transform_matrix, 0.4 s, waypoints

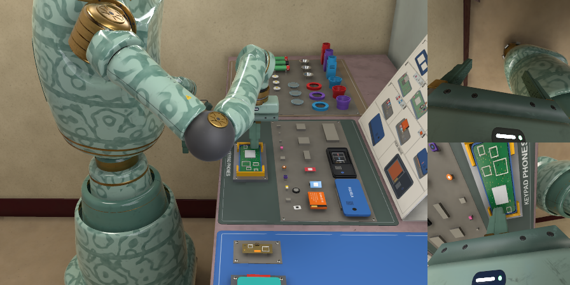R 399 -139 830, 0 0 -100, -100 1 0, 0. L 168 309 570, -1 -1 -100, 1 -100 1, 110. Base. Camera 366 -1147 1433, -6 86 -51, 100 5 -4
right matrix: -0.009 -1.000 0.001 0.399 -1.000 0.009 -0.005 -0.139 0.005 -0.001 -1.000 0.830; gripper: 0.000
left matrix: 1.000 0.013 -0.006 0.168 0.013 -1.000 -0.007 0.309 -0.006 0.006 -1.000 0.570; gripper: 0.110
base: 0.000 0.000 0.000

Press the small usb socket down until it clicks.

right matrix: -0.004 -1.000 -0.009 0.399 -1.000 0.004 -0.006 -0.140 0.006 0.009 -1.000 0.830
left matrix: 1.000 0.000 0.000 0.169 0.000 -1.000 0.000 0.309 0.000 0.000 -1.000 0.571
base: 0.000 0.000 -0.001
